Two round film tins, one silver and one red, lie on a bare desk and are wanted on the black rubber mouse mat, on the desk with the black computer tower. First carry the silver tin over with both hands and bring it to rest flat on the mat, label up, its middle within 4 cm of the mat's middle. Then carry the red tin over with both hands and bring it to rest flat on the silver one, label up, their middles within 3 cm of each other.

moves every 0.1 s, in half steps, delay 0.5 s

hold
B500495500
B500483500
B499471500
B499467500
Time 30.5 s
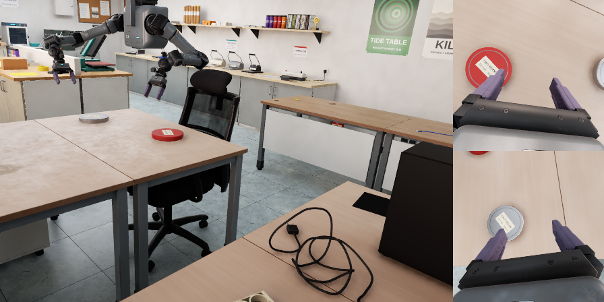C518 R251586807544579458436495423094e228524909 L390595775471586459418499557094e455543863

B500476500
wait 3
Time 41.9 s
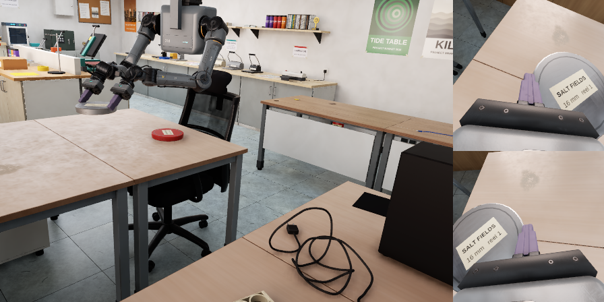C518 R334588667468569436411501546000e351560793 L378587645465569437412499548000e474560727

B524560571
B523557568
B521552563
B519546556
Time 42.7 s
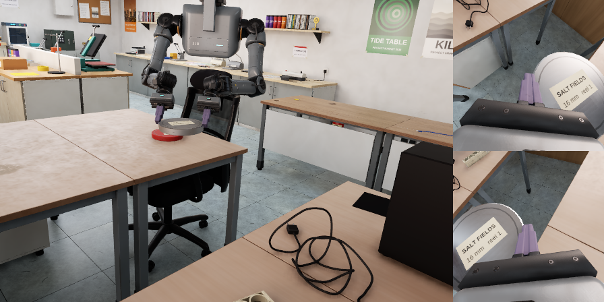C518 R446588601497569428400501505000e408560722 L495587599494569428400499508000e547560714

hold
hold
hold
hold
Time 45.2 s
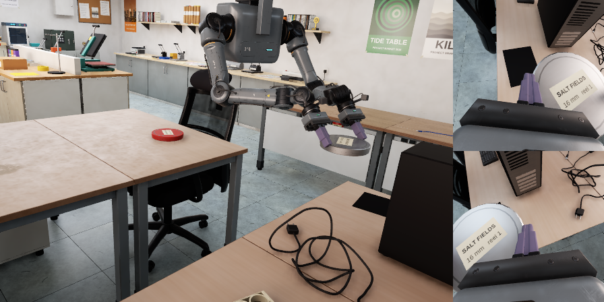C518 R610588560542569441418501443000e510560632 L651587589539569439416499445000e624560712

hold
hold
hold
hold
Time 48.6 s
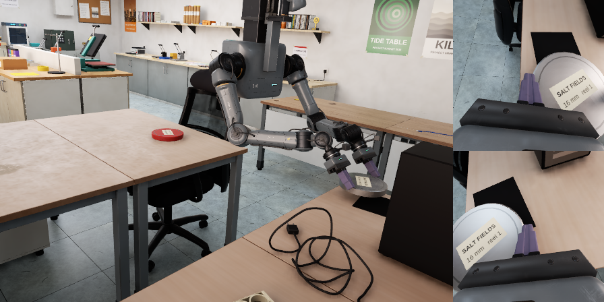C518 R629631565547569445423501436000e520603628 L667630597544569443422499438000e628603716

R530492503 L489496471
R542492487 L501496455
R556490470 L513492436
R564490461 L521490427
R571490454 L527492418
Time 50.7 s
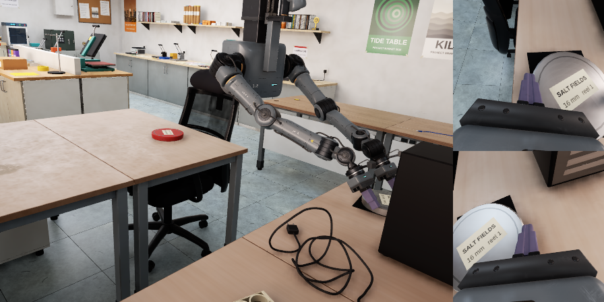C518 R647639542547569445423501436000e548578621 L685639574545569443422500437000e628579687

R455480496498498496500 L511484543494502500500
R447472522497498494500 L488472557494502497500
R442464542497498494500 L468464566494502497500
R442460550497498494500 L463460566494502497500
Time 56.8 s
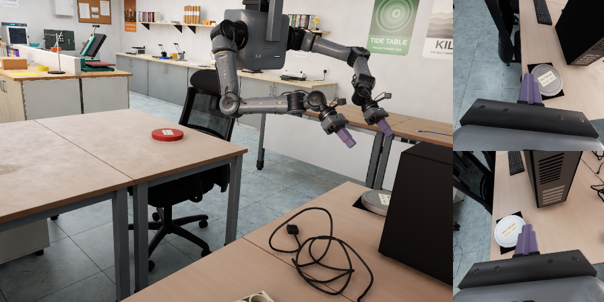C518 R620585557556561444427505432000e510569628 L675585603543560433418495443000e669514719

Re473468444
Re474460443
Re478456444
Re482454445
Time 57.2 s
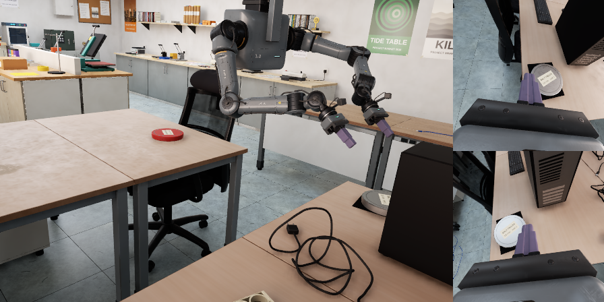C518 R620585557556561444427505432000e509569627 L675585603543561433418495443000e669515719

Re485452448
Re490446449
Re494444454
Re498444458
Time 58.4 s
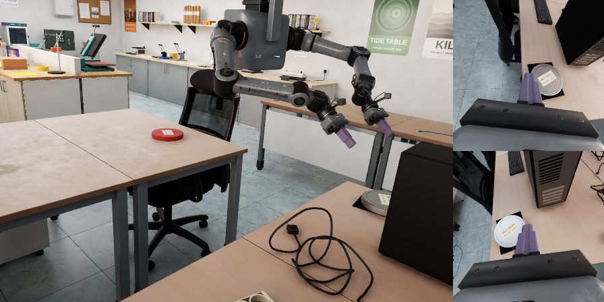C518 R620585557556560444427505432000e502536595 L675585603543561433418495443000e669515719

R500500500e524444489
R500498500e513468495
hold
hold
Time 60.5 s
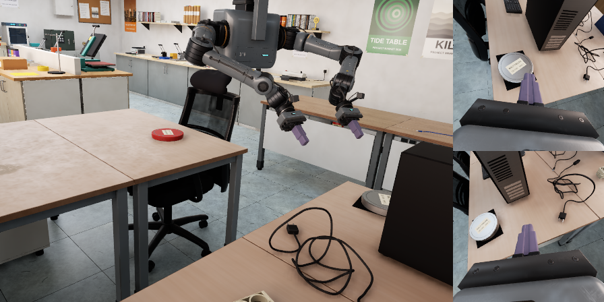C518 R566585556542561433413505451000e459514615 L629585588527561425407495463000e648515701

B452486421
B451486419
B450486418
B450487418
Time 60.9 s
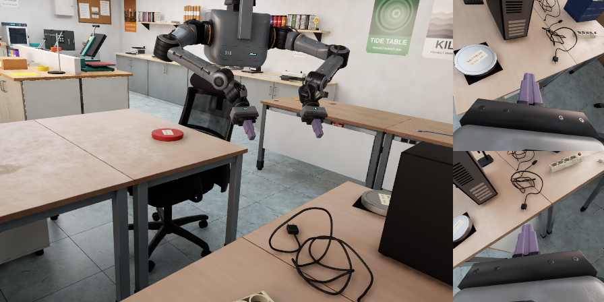C518 R515585565527561425405505470000e423514646 L584585583510561421402495483000e625515689

B450487419
B451486420
B452486421
B454487423
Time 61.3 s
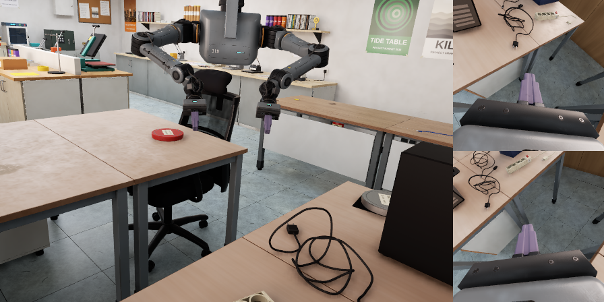C518 R460585590507561421400505495000e391514691 L531585589491561421400495508000e597515682

B456488426
B458488430
B460488434
B462489439
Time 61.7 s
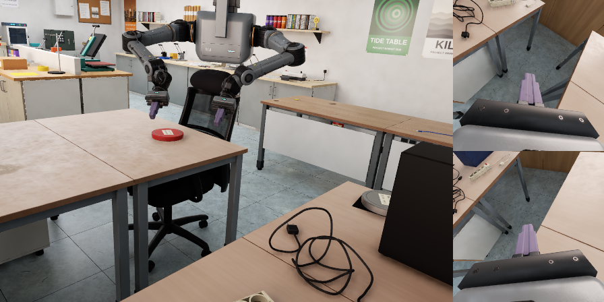C518 R413585627487561422402505520000e371514743 L482585610471561426406495533000e569515682

B466490444
B470490449
B473491455
B476493461
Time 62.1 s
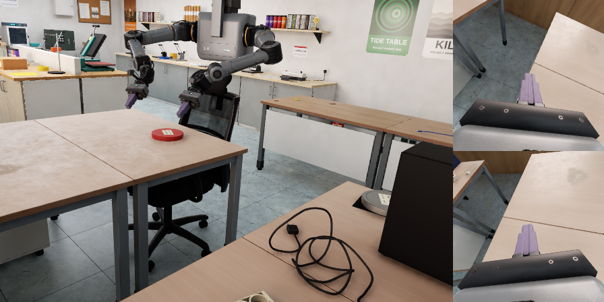C518 R380585670470561426409505541000e364514791 L443585637455561434415495553000e544515688

B481494468
B485495475
B489496481
B493497488
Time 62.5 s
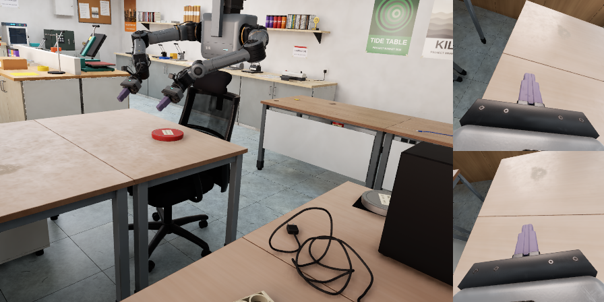C518 R361585706458561432417505556000e367514826 L418585663445561443426495567000e528515696

hold
hold
hold
hold
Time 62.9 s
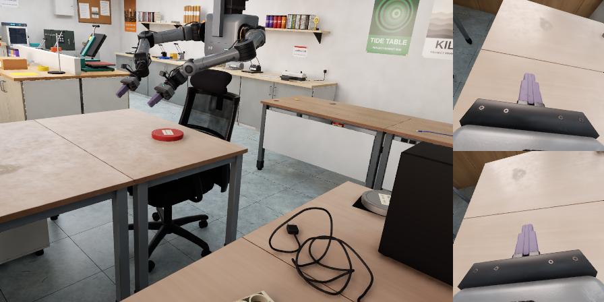C518 R354585727452561437423505563000e370514844 L406585680440561448432495573000e520515701

hold
R512512514 L513512512
R522526529501500499500 L528526523501500499500
R534542545504500498500 L542542537503500497500
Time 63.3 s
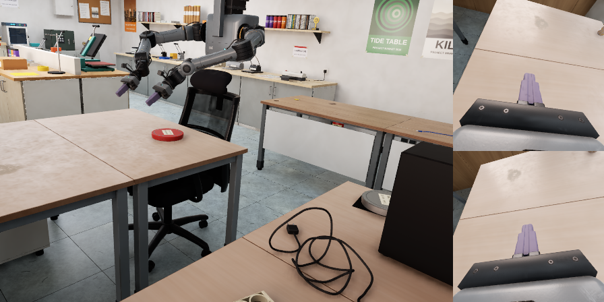C518 R353585730451561437424505564000e370514845 L405585682439561449433495574000e519515702

R540548551504500498500 L548548542501498496500
R546554556 L554554548501498496500
R547556561504502498500 L557556550503500497500
R547556561504502498500 L557558550503500497500
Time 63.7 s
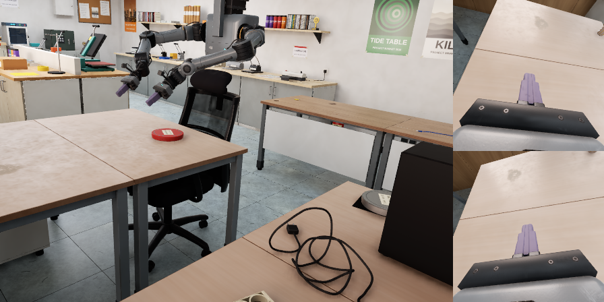C518 R355587732451561437424505564000e370515847 L407587684439561449433495574000e521516702

R547556561503500497500 L558558549503498497500
R547558561504500496500e502514515 L557560550503498497500
R547560558 L554560550501500496500e507514504
R547564552504500498500 L551564548503500494500e497516506
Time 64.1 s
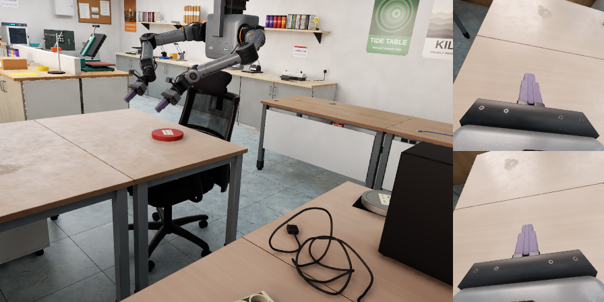C518 R364598744452563439424504565000e370520854 L418598693441563449432496573000e527520702

R546570551504502498500 L546568548
R544572544504502498500 L538574547503500497500
R541574538504500498500 L534574543503498497500
R535566527504500498500 L524566536503498497500
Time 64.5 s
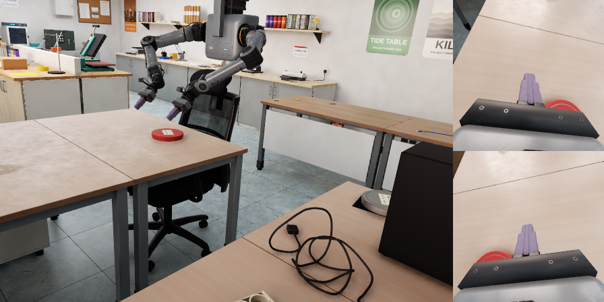C518 R375611758453566442425504565000e370523858 L431611704443566450432496573000e531524702

R529556519 L518556528
R522544512501500499500 L512544522501500499500
R514532508501500499500 L509532517
R507518507e509516503 L503518508500500497500
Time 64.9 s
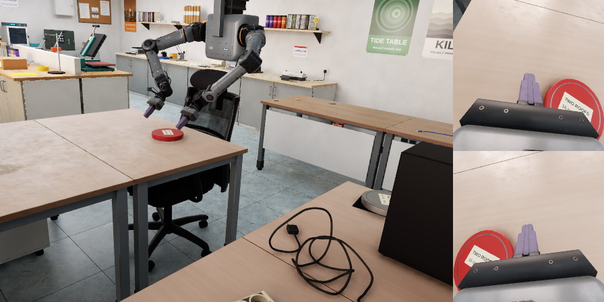C518 R385626768453569444425503566000e373530855 L441627715446568451431497572000e528531705

hold
L500500500500500500500
hold
hold
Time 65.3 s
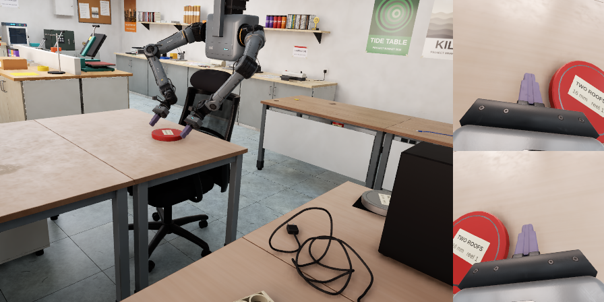C518 R391638772454570445425503566000e377536852 L445638721447570452431497572000e524537709

R512502490 L490500510
R525504479 L480502522
R532504472 L471504531
R534502469 L466502534
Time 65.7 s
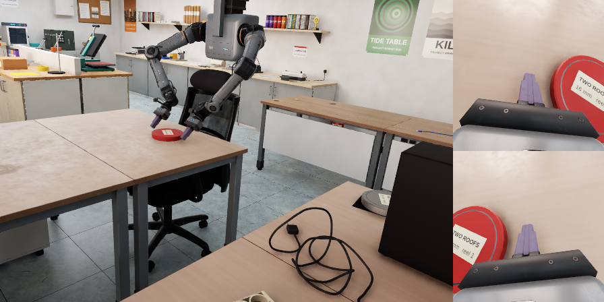C518 R391639773454570446425502566000e377537853 L445640721447570452431498572000e524537709

R530502473 L468500528
R523500478 L477500522
R516500485 L482500516
R516500485 L485500516
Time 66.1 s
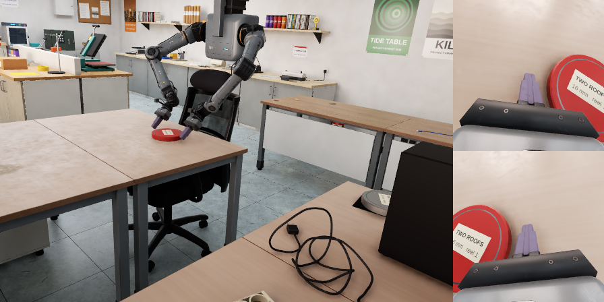C518 R395640770454570446425502566000e379540849 L442640724448570452431498572000e521539711

R516500485 L486500517
L486500517
hold
L486500517506504503500
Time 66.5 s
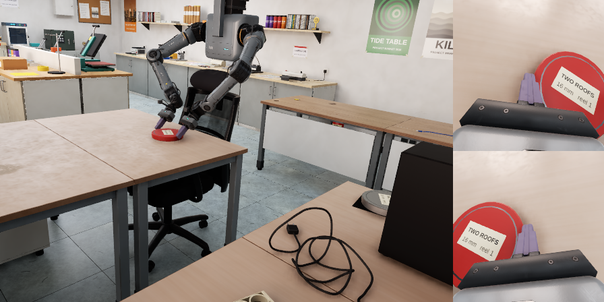C518 R400640765453570447426501567000e382542846 L436640729448570451430499571000e518542714

hold
hold
R515490487 L489488517
R515476487 L489476517
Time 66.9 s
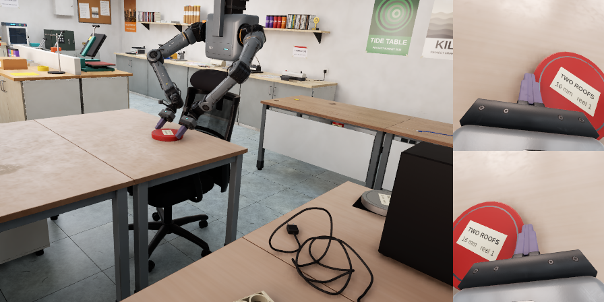C518 R400640764452570447426500567000e382543846 L436640730449570449429500571000e517543714

R512460484 L486462515
R508448483 L483450512
R502434477 L478436506
R495424468 L469424495
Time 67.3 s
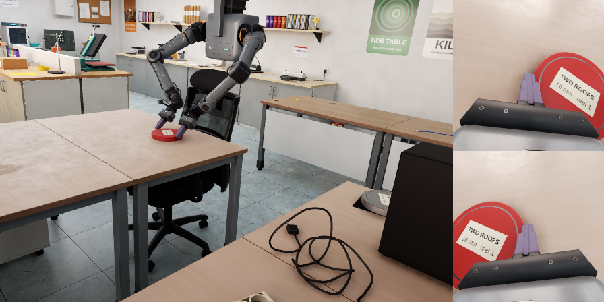C518 R400640765452570447426500567000e382543846 L436640730450570450429499570000e518543714

R477422448 L452422478
R464428433 L439430463
R455434425 L430438454
R450442421 L427444449
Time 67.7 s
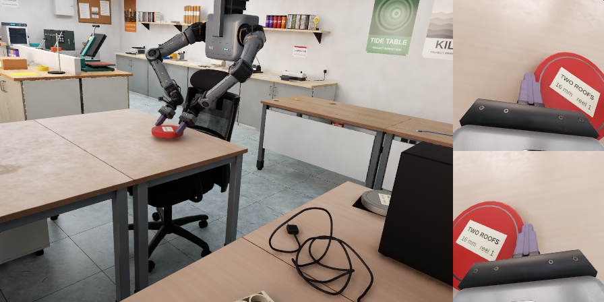C518 R400632764452571448426500567000e379539850 L436632729450571450429499570000e522540711

R450446418 L426446447
R450446418 L424448446
R450446418 L423448448
R449446420 L425448449
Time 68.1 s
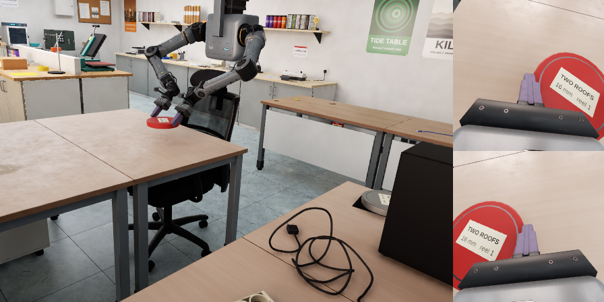C518 R392618755452571448426500567000e377538854 L427617720450571450429499570000e526538709

R452446420 L426448450
R456448424 L430450454
R467456436 L439456465
R480466448 L451466479
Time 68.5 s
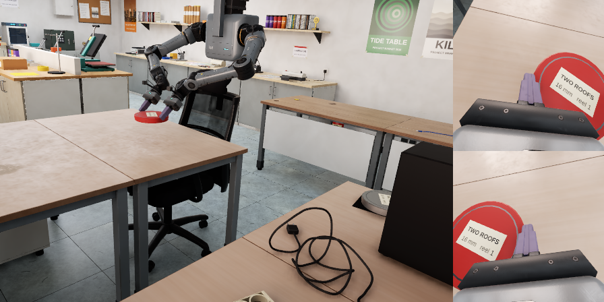C518 R378607740453571448426500567000e378536847 L413607705450571450429499570000e520536710

R496478466 L469480495
hold
hold
hold
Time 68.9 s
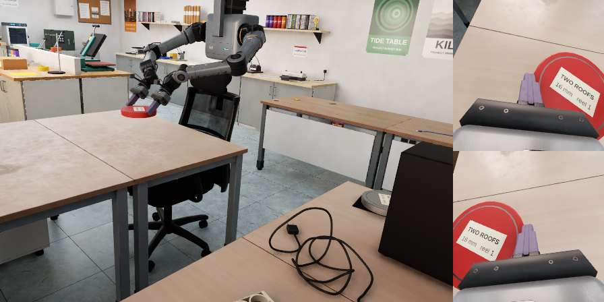C518 R365598727453571448426500567000e379532838 L401598691450571450429499570000e510532711

hold
R514492485 B504503506
B510510517
B518517530
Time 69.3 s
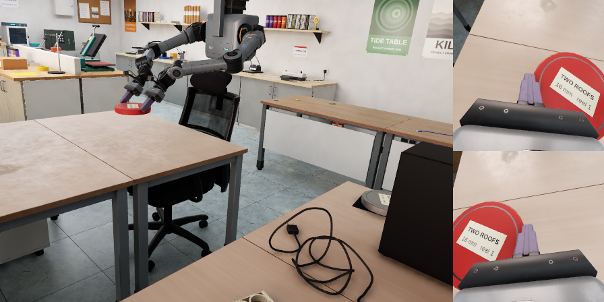C518 R361595723453571448426500567000e379531836 L397595688450571450429499570000e508531711

B525524542
B531530552
B536535560
B540539567
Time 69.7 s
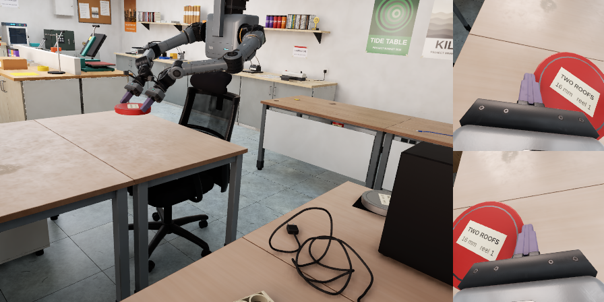C518 R362595721453571447425500566000e379531830 L399596686451571450428499569000e511531708

B542543572
B543544574
B543544574
B541542572
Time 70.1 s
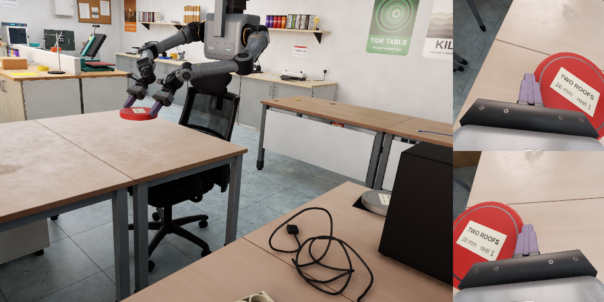C518 R380595685461571441417500555000e382531793 L421595656458571443419499559000e531531693

B538539567
B535535560
B531530552
B525524542
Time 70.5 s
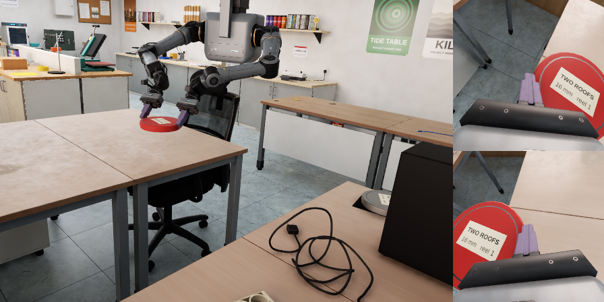C518 R418595635475571434406500535000e396531740 L464595615472571435408499539000e564531676

B518517530
B510510518
hold
hold
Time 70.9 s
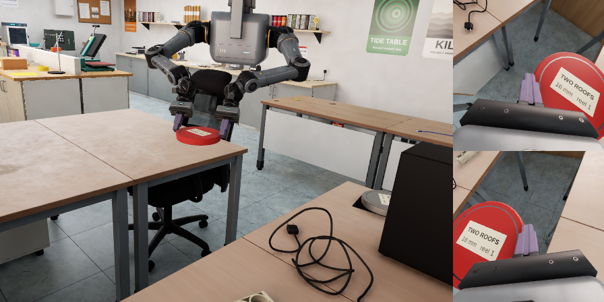C518 R461595598489571430401500516000e417531699 L510595588485571431402499520000e593531668

hold
hold
hold
hold
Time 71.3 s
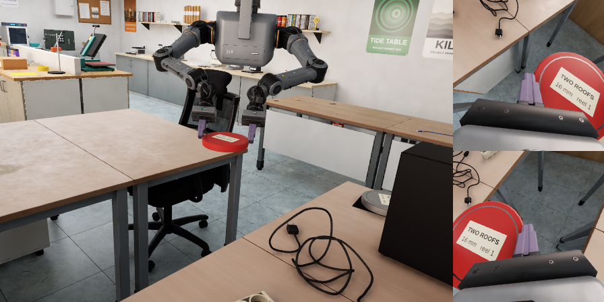C518 R480595586495571429400500508000e425531687 L530595580491571430401499512000e604531667

hold
B502500504
B506500513
B511500524
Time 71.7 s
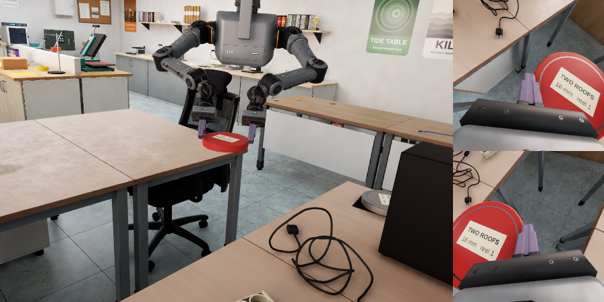C518 R479595587494571429400500508000e425531687 L529595581491571430401499512000e603531667

B516501536
B520501546
B525501555
B528501562
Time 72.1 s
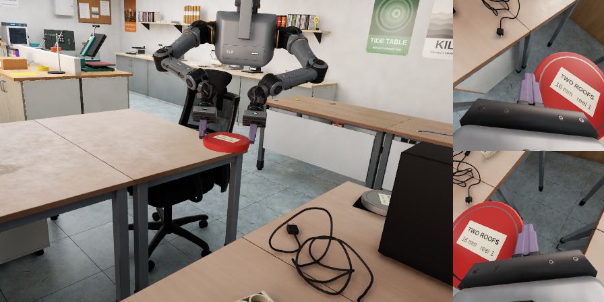C518 R482595585496571429400500507000e426531684 L532595580492571430401499510000e605531667

B531502568
B532503573
B534503576
B534502576
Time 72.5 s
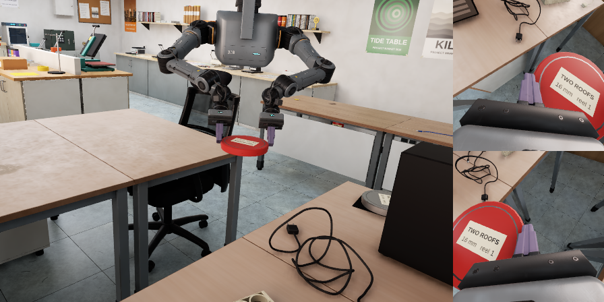C518 R506595572505571430400500493000e437531663 L556595574502571429400499497000e616531671

B533502575
B532502572
B530502567
B527504561
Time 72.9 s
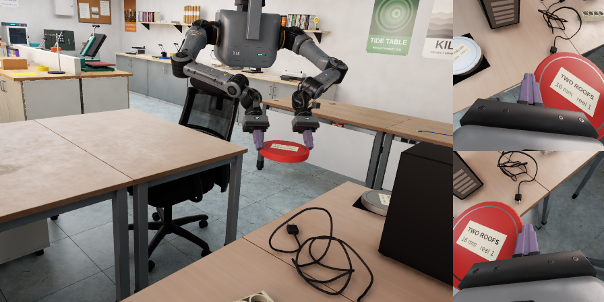C518 R548595559521571432404500471000e460531632 L596595571517571431403499475000e634531679

B523505553
B518505544
B509503534
B501501523
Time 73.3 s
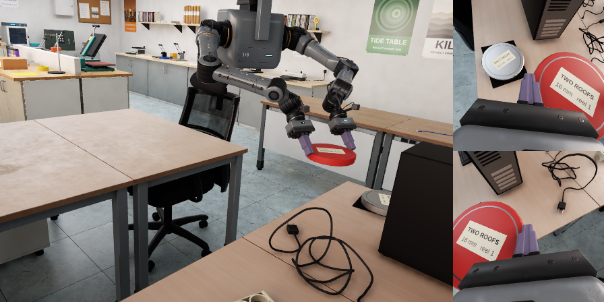C518 R597595554537571440414500449000e490531607 L641595579533571438412499452000e649531691

B499500512
hold
hold
hold
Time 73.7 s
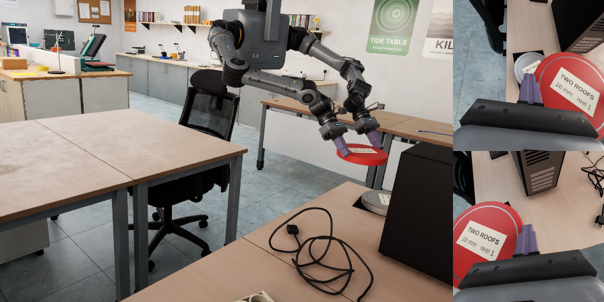C518 R621595559544571444421500439000e513531596 L662595588541571442419499442000e658531702

hold
hold
hold
R516502512e501510501 L483502489e499508499
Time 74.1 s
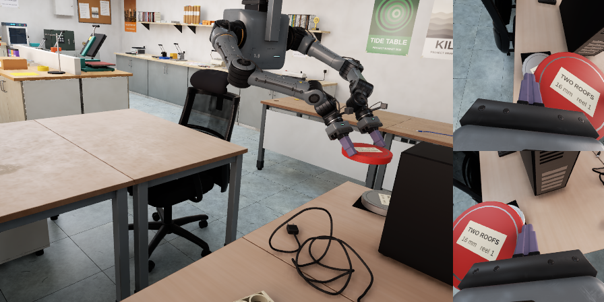C518 R623595561545571445422500437000e515531596 L664595591542571443420499440000e658531705

R516516512e503524500 L483516489e499522499
R515530514e503536500 L481532491e499536499
R515540514e504542501 L483542489e499542499
R516542512e503544503 L483544489e499544499
R516540512e503544503 L483540489e499542499
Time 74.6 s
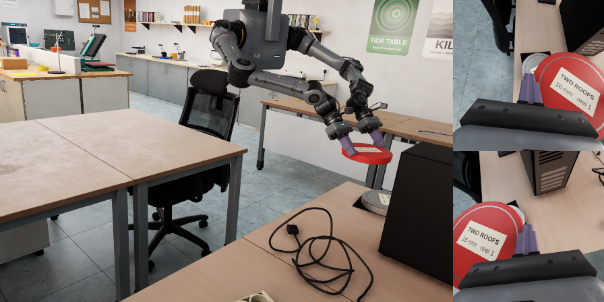C518 R623595561545571445422500437000e515532596 L664595591542571443420499440000e658531705

R515534511e504540501 L481534488e499540499
R515530511e503538500 L481532488e499538499
R515528511e503538500 L483530489e500538500
R516530512e504538501 L483530489e500538500
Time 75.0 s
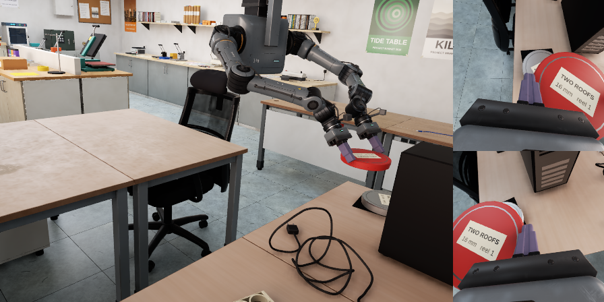C518 R623605561545571445422500437000e515541596 L664604591542571443420499440000e657540705

R516530512e504538501 L483530489e500536500
R516530512e504538501 L483530489e501536499
R516526512e503538500 L483526489e501538499
R516514512e501532499 L483518489e503532500
